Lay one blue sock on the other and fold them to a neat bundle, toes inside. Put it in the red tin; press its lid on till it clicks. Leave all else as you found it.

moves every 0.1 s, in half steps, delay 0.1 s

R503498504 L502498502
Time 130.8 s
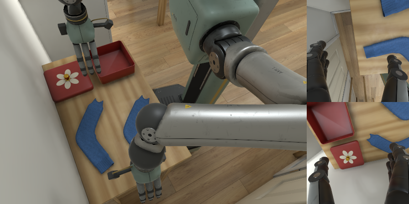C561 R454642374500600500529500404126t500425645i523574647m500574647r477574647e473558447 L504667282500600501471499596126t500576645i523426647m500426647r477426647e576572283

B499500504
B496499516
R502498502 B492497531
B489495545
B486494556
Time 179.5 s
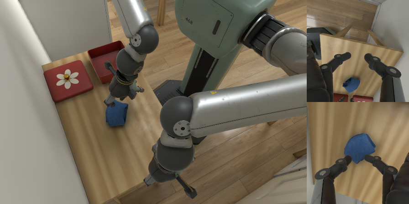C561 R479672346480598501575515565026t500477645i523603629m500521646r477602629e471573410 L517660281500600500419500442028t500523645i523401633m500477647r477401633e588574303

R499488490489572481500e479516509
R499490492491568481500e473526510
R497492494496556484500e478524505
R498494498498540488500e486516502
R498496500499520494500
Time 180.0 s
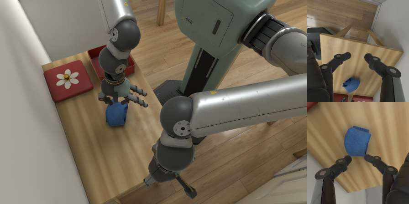C561 R479669343497600500600503506026t500477645i523603629m500521646r477602629e466577413 L517660281500600500419500442028t500523645i523401633m500477647r477401633e588574303

R500498502
hold
hold
Rt500499500m500501500
Rt500490504i500495504m500510503r500495504
Rt500471506i500486510m500523504r500486511
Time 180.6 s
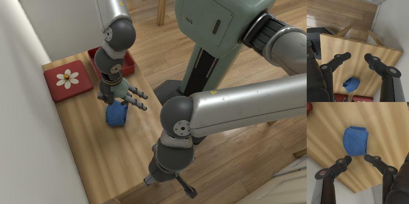C561 R478669343500600500600500497026t500477645i523603629m500521646r477602629e465577414 L517660281500600500419500442028t500523645i523401633m500477647r477401633e588574303

Rt500457502i500481513m500541502r500477515
Rt500458498i500478513m500541498r500477514
Ri500483509m500527497r500484508
Rt500484496m500515496
Rt500490497m500507498
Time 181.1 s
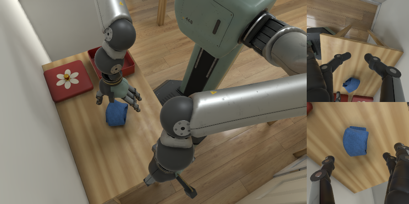C561 R478669343500600500600500497117t500433648i523579645m500567649r477577646e465577414 L517660281500600500419500442028t500523645i523401633m500477647r477401633e588574303

hold
R501502504t500500498i500497500m500499499r500497500
R497516508500502500500t500506499i500494500m500494500r500494500
R494528513t500509500i500491500m500491500r500491500
R492534513500504500500t500510500i500490500m500490500r500490500
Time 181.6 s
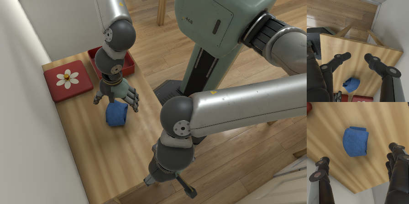C561 R478671343500600500600500497125t500427646i523571647m500570647r477571647e464578414 L517660281500600500419500442028t500523645i523401633m500477647r477401633e588574303

R494534513t500510500i500490500m500490500r500490500
R494536513498504498500t500508499i500497499m500496499r500496499
R496538513t500505499i500497499m500496499r500496499
R497538508t500498500i500499500m500499500r500499500
R501538504t500495499r500499500
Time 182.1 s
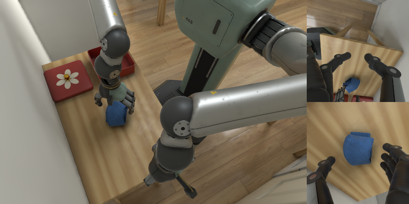C561 R476681346500600500600500494101t500440645i523560647m500559646r477559646e460584415 L517660281500600500419500442028t500523645i523401633m500477647r477401633e588574303

R500538502t500499499i500498500m500499500r500499500
R501536504t500503500i500499500m500499500r500499500
R501534504t500512502i500494501m500494501r500494501
R500530502t500503500i500499500m500499500r500499500
R500514502t500506500i500497500m500497500r500497500
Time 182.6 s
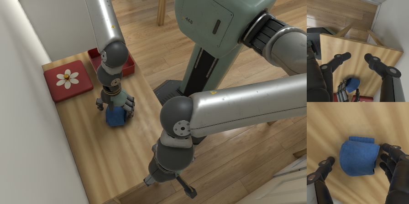C561 R476692347500600500600500494098t500441645i523557647m500556647r477557647e458591413 L517660281500600500419500442028t500523645i523401633m500477647r477401633e588574303

Rt500498499i500502500m500502500r500502500
Ri500502500m500502500
R500498502t500499500i500498500m500498500r500498500
Rt500504500i500494500m500493500r500493500
Rt500508500i500491500m500490500r500490500
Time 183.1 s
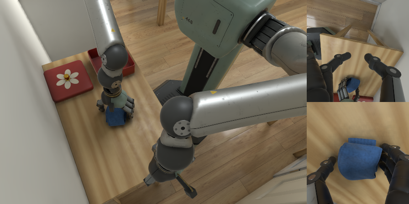C561 R476694347500600500600500494094t500442645i523555647m500554647r477555647e458592413 L517660281500600500419500442028t500523645i523401633m500477647r477401633e588574303

Rt500511500i500489500m500489500r500489500
Rt500509500i500489500m500489500r500488500
Rt500507500i500489500m500489500r500488500
Rt500506500i500489500m500488500r500488500
Rt500507500i500489500m500495500r500495500
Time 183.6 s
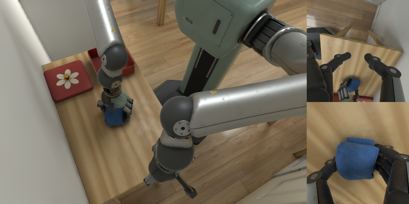C561 R476694347500600500600500494067t500453645i523540647m500539647r477538647e458592413 L517660281500600500419500442028t500523645i523401633m500477647r477401633e588574303

Rt500508500i500495500m500495500r500495500
Rt500509500i500495500m500496500r500496500
Ri500499500m500499500r500499500
Rt500511498i500492499m500493499r500493499
Rt500520495i500486497m500487497r500487497
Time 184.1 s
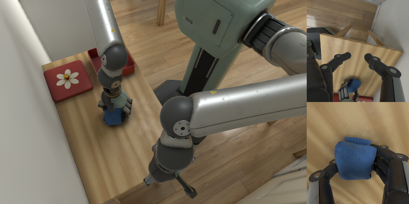C561 R476694347500600500600500494051t500463645i523533647m500532647r477532647e458592413 L517660281500600500419500442028t500523645i523401633m500477647r477401633e588574303

Rt500524492i500483496m500484496r500484496
Rt500517496i500487498m500488498r500488498
Rt500506499i500493500
Rt500498502m500497501r500497501
Rt500495503i500499501m500498501
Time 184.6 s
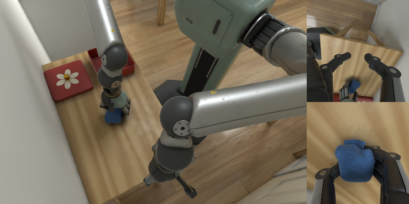C561 R476694347500600500600500494016t500483641i523515645m500516645r477516644e458592413 L517660281500600500419500442028t500523645i523401633m500477647r477401633e588574303

Rt500495503r500500502
Rt500496502i500500501m500500501
Rt500497502
Ri500500501
Rt500498501
Rr500499500
hold
R500486502
R500462502e508474503
R501438504t500499500
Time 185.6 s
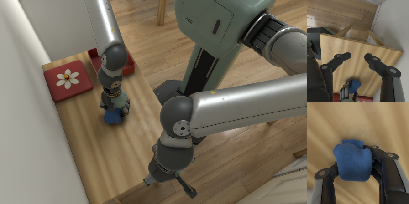C561 R476693346500600500600500494022t500477645i523515646m500516646r477516646e458591413 L517660281500600500419500442028t500523645i523401633m500477647r477401633e588574303

R501422504
R498416516500496500500
R493420539500490500500
R489438568500484500500
R484460593500478500500e477468582
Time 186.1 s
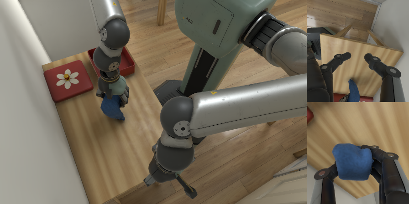C561 R476673350500600500600500497023t500476645i523515646m500516646r477516646e459579420 L517660281500600500419500442028t500523645i523401633m500477647r477401633e588574303

R480480610502472502500
R479492618502470502500
R477498618502470500500
R478500620502470500500
R479498616500470500500e484508611
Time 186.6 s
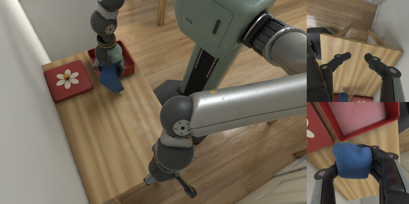C561 R470668379500600500597501522023t500476645i523515646m500516646r477516646e451575448 L517660281500600500419500442028t500523645i523401633m500477647r477401633e588574303

R481498612500472500500e492512610
R484498595502476500500e500510591
R489500570502482500500e509500565
R493498541502490500500e511492537
R498498516
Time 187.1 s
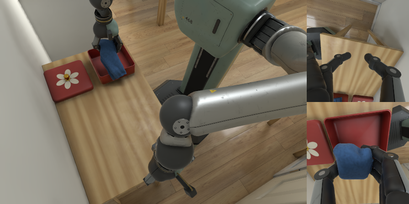C561 R465668406500600499589500545023t500476645i523515646m500516646r477516646e449577476 L517659281500600500419500442028t500523645i523401633m500477647r477401633e588574303

hold
hold
hold
R502498502
R498490512
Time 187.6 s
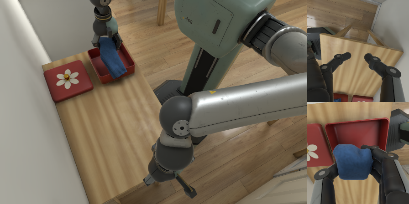C561 R465668408500600500589500546023t500476645i523515646m500516646r477516646e450576477 L517660281500600500419500442028t500523645i523401633m500477647r477401633e587574303

R488472530
R478468547
R470476563
R468488565
R471496558e511524553
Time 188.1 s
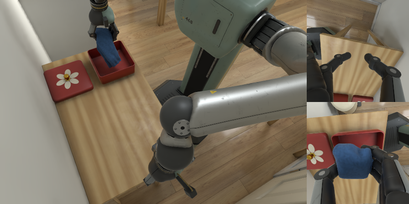C561 R460662417500600499589500546023t500476645i523515646m500516646r477516646e452579489 L517659281500600500419500442028t500523645i523401633m500477647r477401633e588574303

R481500539502500502500e510508533
R492500517e505498509
hold
hold
hold
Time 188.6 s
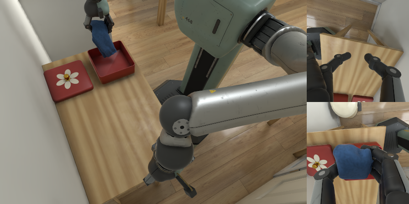C561 R456662426500600500589500546023t500476645i523515646m500516646r477516646e454583498 L517659281500600500419500442028t500523645i523401633m500477647r477401633e587574303

hold
hold
R504498499
hold
R504498501
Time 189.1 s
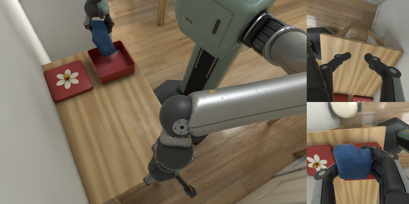C561 R456662425500600500589500546023t500476645i523515646m500516646r477516646e454583498 L517659281500600500419500442028t500523645i523401633m500477647r477401633e587574303

hold
hold
hold
hold
hold
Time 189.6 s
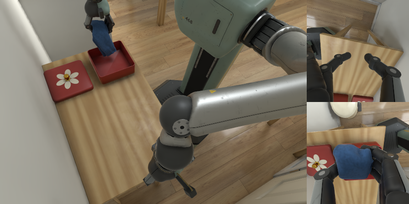C561 R456662426500600500589500546023t500476645i523515646m500516646r477516646e454583498 L517659281500600500419500442028t500523645i523401633m500477647r477401633e587574303

hold
hold
hold
hold
hold
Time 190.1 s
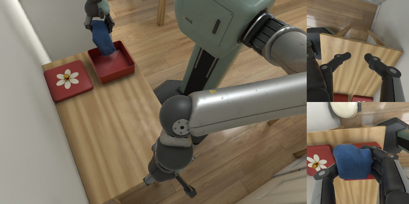C561 R456662426500600500589500546023t500476645i523515646m500516646r477516646e454583498 L517659281500600500419500442028t500523645i523401633m500477647r477401633e587574303

hold
hold
hold
hold
hold
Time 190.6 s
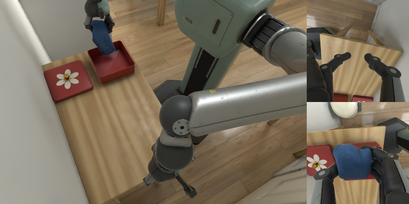C561 R456662426500600500589500546023t500476645i523515646m500516646r477516646e454583498 L517660281500600500419500442028t500523645i523401633m500477647r477401633e587574303

hold
hold
hold
hold
hold
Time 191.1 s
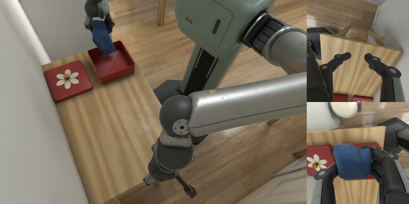C561 R456662426500600500589500546023t500476645i523515646m500516646r477516646e454583498 L517660281500600500419500442028t500523645i523401633m500477647r477401633e587574303

hold
R494518497
R487536494
R496542484
R511540474
